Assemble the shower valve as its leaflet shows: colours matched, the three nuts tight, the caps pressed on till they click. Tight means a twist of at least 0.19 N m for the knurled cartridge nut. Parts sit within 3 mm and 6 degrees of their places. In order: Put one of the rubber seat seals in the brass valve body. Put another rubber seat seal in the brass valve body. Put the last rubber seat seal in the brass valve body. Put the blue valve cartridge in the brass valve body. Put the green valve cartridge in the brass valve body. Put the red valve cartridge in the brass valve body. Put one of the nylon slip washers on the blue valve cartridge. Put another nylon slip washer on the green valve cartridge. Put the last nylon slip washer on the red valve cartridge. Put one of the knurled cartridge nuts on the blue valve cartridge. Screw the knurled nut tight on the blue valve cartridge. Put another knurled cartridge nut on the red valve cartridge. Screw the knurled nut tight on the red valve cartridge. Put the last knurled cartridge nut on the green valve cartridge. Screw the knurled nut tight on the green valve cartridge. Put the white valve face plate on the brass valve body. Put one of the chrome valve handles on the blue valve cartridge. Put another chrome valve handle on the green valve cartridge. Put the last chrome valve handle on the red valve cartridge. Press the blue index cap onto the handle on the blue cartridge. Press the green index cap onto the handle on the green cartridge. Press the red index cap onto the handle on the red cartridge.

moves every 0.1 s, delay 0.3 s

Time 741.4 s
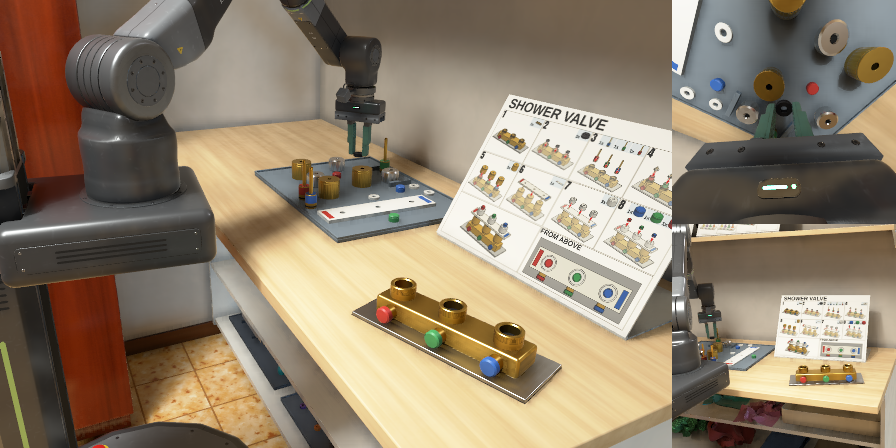C523 R512596585500600500413500549023e465470545

R503499449500519500500
R504499449499518500500
R505499448499518500500
R505499447500518500500
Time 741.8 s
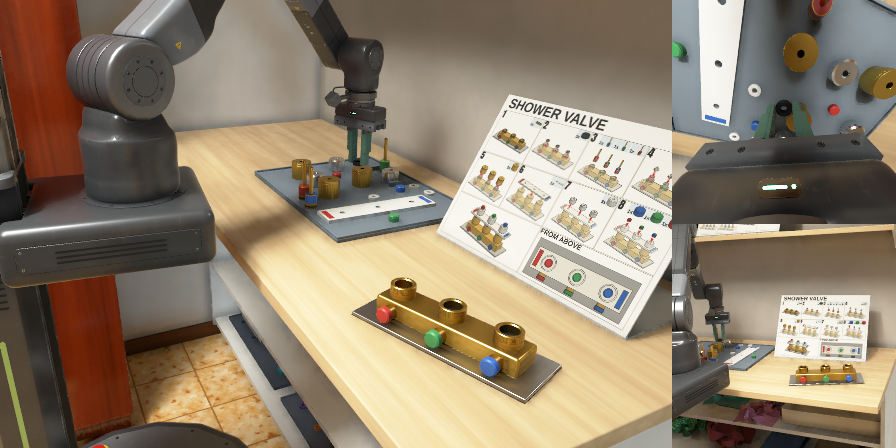C523 R512596566500600501427499569023e467462535

R506499447500518500500
R506500447499518500500
R507501447499519500500
R508501447500519500500
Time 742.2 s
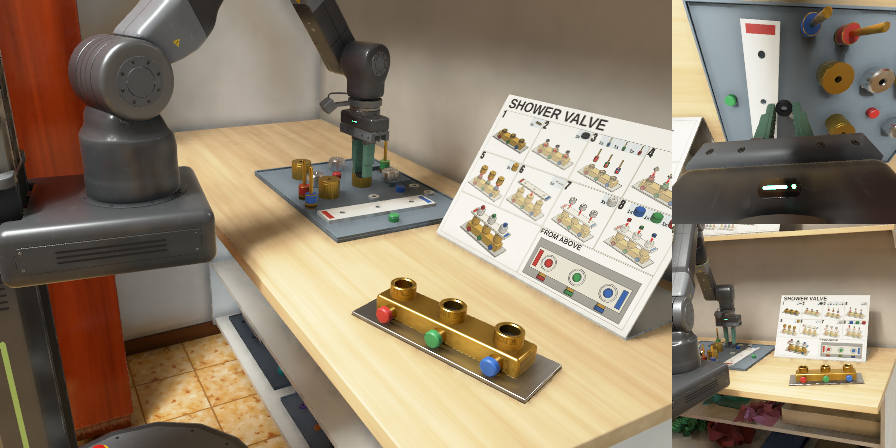C523 R514596541500600501452499588023e472457525

R508500447500518500500
R508500447500518499500
R508500446499518499500
R509500446499519500500
